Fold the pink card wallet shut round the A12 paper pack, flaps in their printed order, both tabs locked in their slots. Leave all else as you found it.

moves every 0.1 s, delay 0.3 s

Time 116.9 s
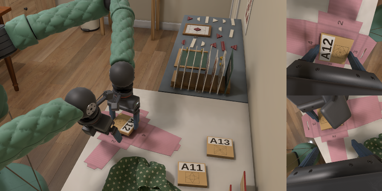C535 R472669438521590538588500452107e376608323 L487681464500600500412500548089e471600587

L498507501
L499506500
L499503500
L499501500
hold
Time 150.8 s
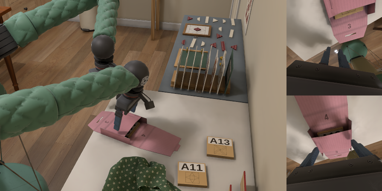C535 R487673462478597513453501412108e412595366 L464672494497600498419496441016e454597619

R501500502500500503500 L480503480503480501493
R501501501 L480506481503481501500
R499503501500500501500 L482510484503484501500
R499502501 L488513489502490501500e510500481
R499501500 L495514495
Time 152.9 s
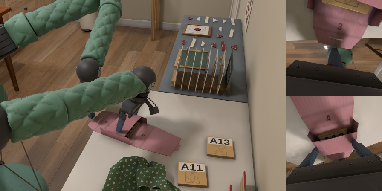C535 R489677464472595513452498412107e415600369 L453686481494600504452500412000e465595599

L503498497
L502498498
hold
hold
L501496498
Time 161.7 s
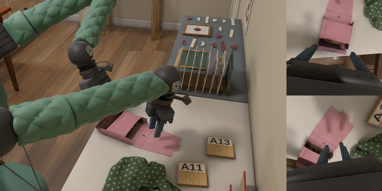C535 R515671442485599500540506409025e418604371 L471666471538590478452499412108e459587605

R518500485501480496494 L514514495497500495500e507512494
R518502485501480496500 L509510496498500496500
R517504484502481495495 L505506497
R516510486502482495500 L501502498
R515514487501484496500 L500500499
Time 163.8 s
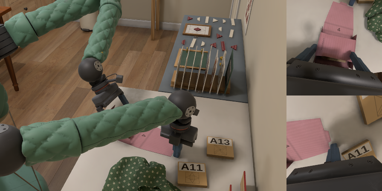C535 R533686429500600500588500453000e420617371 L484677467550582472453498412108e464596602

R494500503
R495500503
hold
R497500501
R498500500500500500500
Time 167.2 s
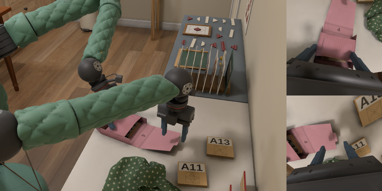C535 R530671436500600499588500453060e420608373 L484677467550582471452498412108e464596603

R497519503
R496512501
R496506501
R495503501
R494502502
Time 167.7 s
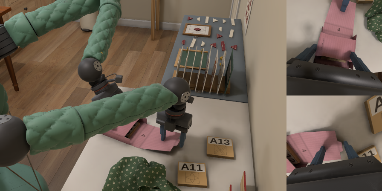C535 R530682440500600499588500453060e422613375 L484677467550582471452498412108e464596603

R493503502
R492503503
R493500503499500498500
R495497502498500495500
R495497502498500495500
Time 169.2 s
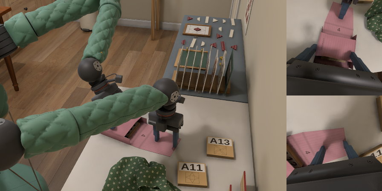C535 R525685443505600497588494453060e420613371 L484677467550582471452498412108e464596603

R501493499501500501500
R504487497501500502460
R510483494502500503460
R517481490502500503460
R523487486502500502460
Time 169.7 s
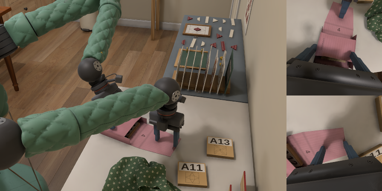C535 R526683443503600498588496452060e420612372 L484677467550582471452498412108e464596603

R524494485500500501478
R518503489500500500500
R510509494
R502515497
R497515501
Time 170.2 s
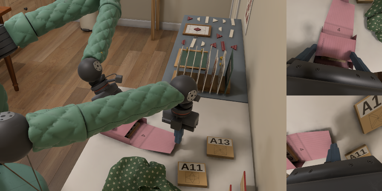C535 R535678437499600500588500452000e423613377 L484677467550582471452498412108e464596603

R494511502
R493504503
R493494502
R494485502
R494479502e501490506
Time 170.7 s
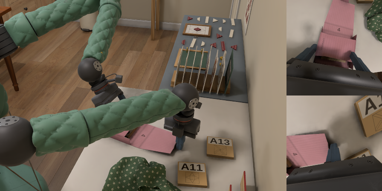C535 R536685437500600500588500452000e424617378 L484677467550582471452498412108e464596603

R491475503e501488505
R486470506e499489501
R481469509e497489498
R474468513
R467471516
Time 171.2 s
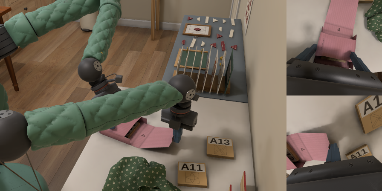C535 R532675439500600500588500452000e422610376 L484677467550582471452498412108e464596603

R462477519
R462484519500500500540
R474490513500500500540
R490496504500500501540
R499499500501500501540
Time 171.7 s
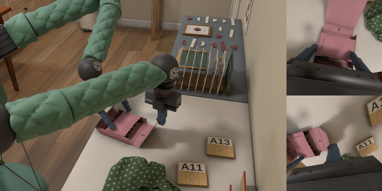C535 R516662447501600499588499453000e416601370 L484677467550582471452498412108e464596603

R500499500501500501540
R499499500500500500540
hold
hold
R499500499
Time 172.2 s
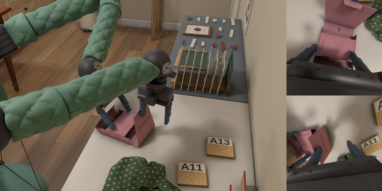C535 R514661449500600500588500452089e416600369 L484677467550582471452498412108e464596603

R501512498
R504525496
R508534494
R511534493
R511533493
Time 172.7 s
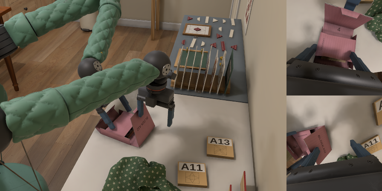C535 R515667448500600499588500452100e417603369 L484677467550582471452498412108e464596603

R511530493
R509522494
R507516495
R503510497
R500506499500500499500
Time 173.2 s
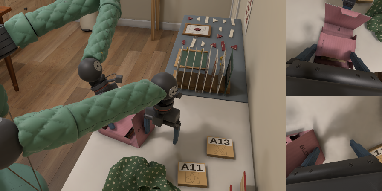C535 R521682445499600500588500453099e419611370 L484677467550582471452498412108e464596603

R498502501
R496500501
R495500502
R495500502
hold
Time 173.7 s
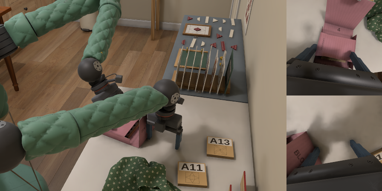C535 R522686444500600500588500452098e420615371 L484677467550582471452498412108e464596603

R497500501
hold
hold
R497498501
R496496501
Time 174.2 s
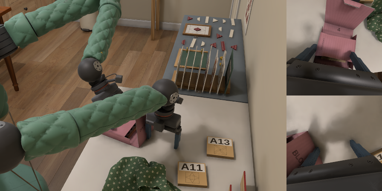C535 R521686445500600500588500452098e420614370 L484677467550582471452498412108e464596603

R495493502e503499505
R495491502e502497505
R495490502 Le503501495
R494490502500500500500
R493490503
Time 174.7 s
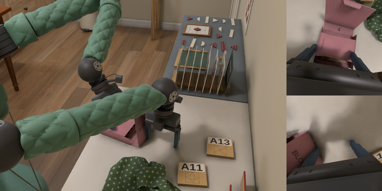C535 R521684445501600499588499452097e419613370 L484677467550582471452498412108e464596603

R492491504
R490492505
R488493505
R487496506
R487498506
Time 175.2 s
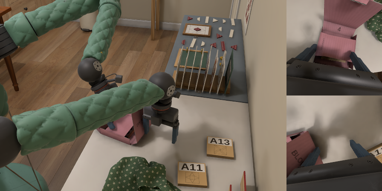C535 R519680446501600499588499452098e418610370 L484677467550582471452498412108e463595603

R491498504
hold
R501498499502500504500
R504497497504500508493
R502493498507500512500
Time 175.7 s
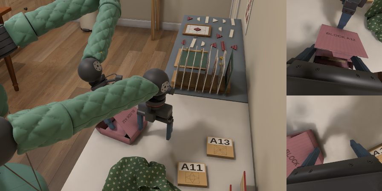C535 R514679449501600499588499452099e417608368 L484677467550582471452498412108e463595603

R495489501508500514487
R486486506508500514500
R477488511508500515496
R471493515508500515500
R469499516508500515500
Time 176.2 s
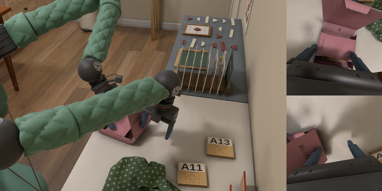C535 R514676449483598509586519453084e419612371 L484677467550582471452498412108e463595602

R472505514508500515500
R477509511507500514500
R484506507505500510500
R489499505503500505500
hold
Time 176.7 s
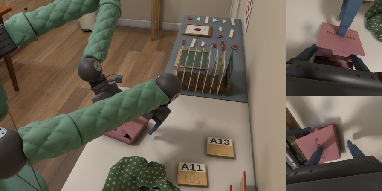C535 R500676456457587523577549458080e420621370 L484677467550582471452498412108e463595602

hold
hold
L495496502
L488487505
R498498500 L474476510503500503500
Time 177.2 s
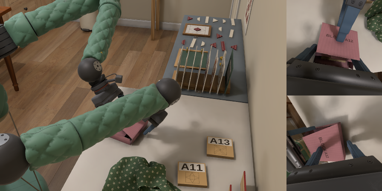C535 R497676458453584525574554460080e420623370 L484677467550582471452498412108e463595602

L463472514505500507496e490483507
L460482516508500512500e492484504
L464497515509500515490e497491499
L470512512510500517500
L478521510510500517500
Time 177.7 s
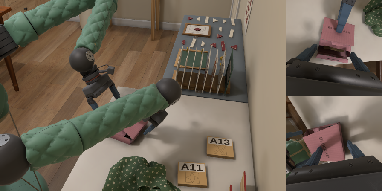C535 R497676458453585525574553460080e420623370 L472668472543587477453500412104e459589606

L487531505508500515500
L496533501506500512500
R495496501500500499500 L504521497504500507500e511511486
R492494503499500498500 L509504494e506502489
R491493503499500497500 L509493493
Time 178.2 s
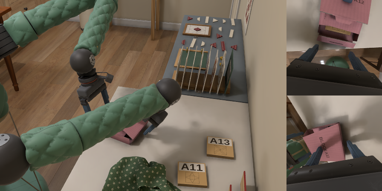C535 R498676458453584525574554460080e420623370 L462678477519598489453500412098e461590604

R493495503499500497500 L509491494
R495498502499500498500 L508493495
R496500502499500498500 L507495495
R496500502498500497500 L506497496
R495500501497500494500e500493501 L505498496
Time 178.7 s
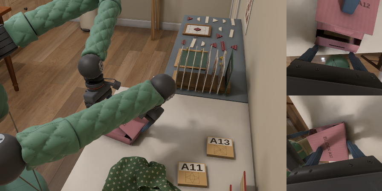C535 R495674459456587524576550459080e419621368 L467680474515599492453500412098e463591600

R495501501495500491500e499490500
R496502501494500489500
R497504501494500488500
R498503500494500489500
R498502500495500491500 L500498499
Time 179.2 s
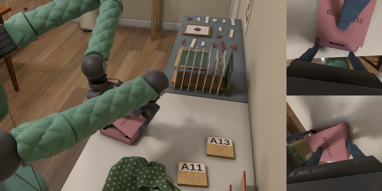C535 R493675460465592518581540456080e418617366 L470679473515599492452500412098e464591598

R497502500496500493500
R497501500497500493500 L500499499
R497501500497500493500 L500499499
R498501501497500494500
R497501501497500495500 L500498499
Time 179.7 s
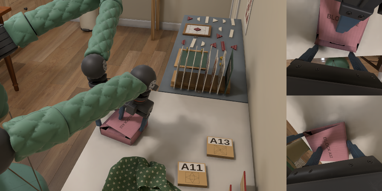C535 R493677460481598509586521453080e416611364 L470679473515599492452500412098e464591598

R498500501498500496500
R497501500499500497500 L500499499
hold
hold
hold
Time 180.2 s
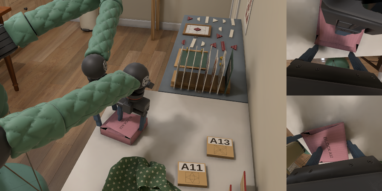C535 R492678461490599505587511453080e415608364 L470679472515599492452500412098e464591598

R500493498 L495494502
R503483496499500500515 L490487505500500499506
R504467493 L489472509e492492512
R503455489500500499528 L492459512500500500511e488489516
R500449483 L497452517e484489523
R497451477500500500500 L501454522e483494527
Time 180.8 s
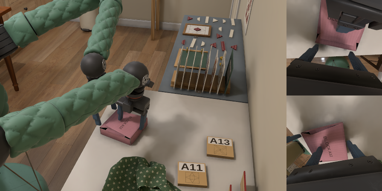C535 R493675460491599504587510452080e414607363 L469678473515599492453500412098e463591599

R493458470 L506459529500500500500e480498533
R490463466 L510465534
R488469462 L511470535
R487472464e482493480 L510474533
R489480472e487493487 L507481525
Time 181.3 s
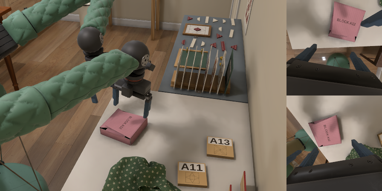C535 R493653451491600504588510453108e408596359 L468657483515598491452500412109e454585613

R493486482e493497493 L504487516
R496492491 L502493508
R498497497
hold
hold
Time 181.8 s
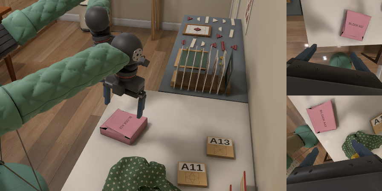C535 R488641435491600504588510453108e398591349 L473645498515598491452500412109e445589627

hold
hold
R498498500 L498498499
L498498499
hold
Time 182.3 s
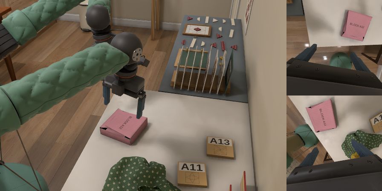C535 R488640435491600504587510453108e398591348 L474645499515598492452500412109e445589628

hold
hold
hold
hold
hold
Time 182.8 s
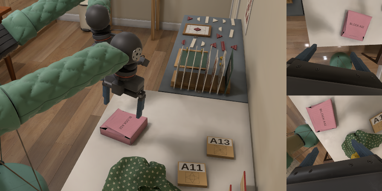C535 R488640435491600504587510453108e398591348 L473645499515598492452500412109e445589628

done
